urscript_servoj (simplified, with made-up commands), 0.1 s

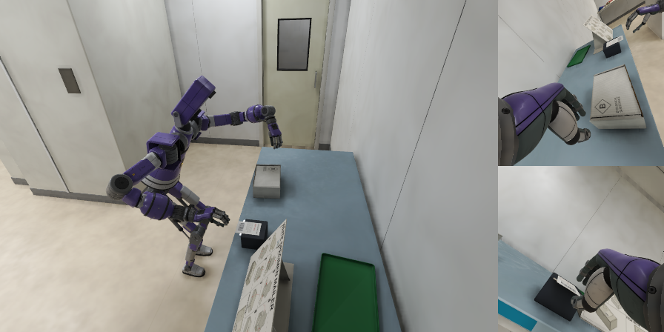R joints 112 111 -127 124 -81 -41 153, 421 -422 99, 79 0 -61, 61 0 79, 30, tips 15 24 124, 21 70 126, 4 69 125, -13 70 122. L joints 103 47 -52 85 93 -77 -26, 590 190 193, 3 -4 -100, -53 85 -5, 26, tips 15 -26 124, 21 -67 126, 4 -67 125, -13 -68 121. Torso joints 381. Base. Camera 738 -1290 995, -18 82 -54, 98 18 -4
right: servoj([1.9617, 1.9296, -2.2083, 2.1694, -1.4202, -0.7176, 2.6711])
right: rq_move(174)
right: set_thumb([0.015, 0.024, 0.124])
right: set_index([0.021, 0.070, 0.126])
right: set_middle([0.004, 0.069, 0.125])
right: set_ring([-0.013, 0.070, 0.122])
left: servoj([1.8034, 0.8285, -0.9158, 1.4811, 1.6254, -1.3499, -0.4501])
left: rq_move(186)
left: set_thumb([0.015, -0.026, 0.124])
left: set_index([0.021, -0.067, 0.126])
left: set_middle([0.004, -0.067, 0.125])
left: set_ring([-0.013, -0.068, 0.121])
set_torso([0.381])
set_base([0.000, 0.000, 0.0000])

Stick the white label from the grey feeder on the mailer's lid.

right: servoj([1.9686, 1.8965, -2.2126, 2.1503, -1.3943, -0.7261, 2.6587])
right: rq_move(177)
right: set_thumb([0.015, 0.025, 0.124])
right: set_index([0.020, 0.069, 0.125])
right: set_middle([0.004, 0.068, 0.125])
right: set_ring([-0.013, 0.069, 0.122])
left: servoj([1.8035, 0.8278, -0.9160, 1.4801, 1.6253, -1.3499, -0.4505])
left: set_index([0.021, -0.067, 0.125])
left: set_middle([0.004, -0.066, 0.125])
set_base([0.000, 0.000, -0.0001])
